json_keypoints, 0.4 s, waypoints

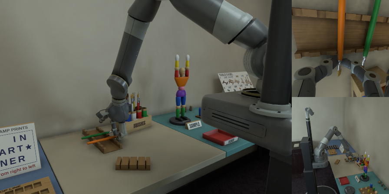R 568 287 34, 30 -5 -95, 95 12 29, 8, tips 0 -18 176, 30 122 159, 0 14 178, -30 121 160. Base. Camera -312 593 403, 87 -45 -20, -46 -89 0
{"arm": {"points": [531.6, 293.1, 148.4, 554.4, 285.5, 30.0, 581.3, 289.0, 38.4], "thumb": [0.0, -18.0, 176.2], "index": [30.3, 122.2, 159.1], "middle": [0.0, 13.7, 178.4], "ring": [-30.3, 121.1, 159.7]}, "base": [0.0, 0.0, 0.000]}

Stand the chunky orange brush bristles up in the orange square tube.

{"arm": {"points": [538.5, 293.7, 178.5, 556.5, 290.2, 59.2, 580.4, 293.3, 65.4], "thumb": [0.0, -16.8, 175.7], "index": [30.3, 120.3, 160.3], "middle": [0.0, 11.5, 177.5], "ring": [-30.3, 118.4, 161.9]}}
